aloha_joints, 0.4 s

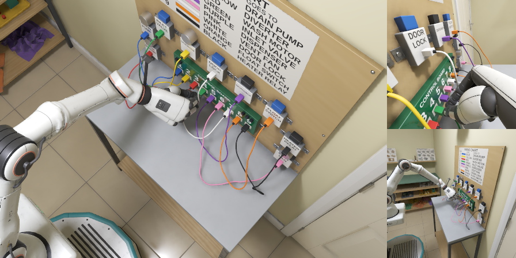R joints -12 33 97 116 -53 8, 811 -14 134, 71 1 -71, 1 -100 0, 0, tips 21 59 178, 24 74 179, 9 64 89, -15 61 80, -31 60 72. Torso joints 493. Base. Camera 362 -459 1368, 27 27 -92, 69 -72 -1
[-0.207, 0.571, 1.699, 2.025, -0.929, 0.141, 0.00, 0.021, 0.059, 0.178, 0.024, 0.074, 0.179, 0.009, 0.064, 0.089, -0.015, 0.061, 0.080, -0.031, 0.060, 0.072, 0.493, 0.000, 0.000, 0.000]

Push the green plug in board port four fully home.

[-0.210, 0.589, 1.692, 2.015, -0.928, 0.156, 0.00, 0.022, 0.070, 0.174, 0.025, 0.063, 0.175, 0.009, 0.064, 0.089, -0.015, 0.062, 0.079, -0.031, 0.060, 0.072, 0.493, 0.000, 0.000, 0.000]
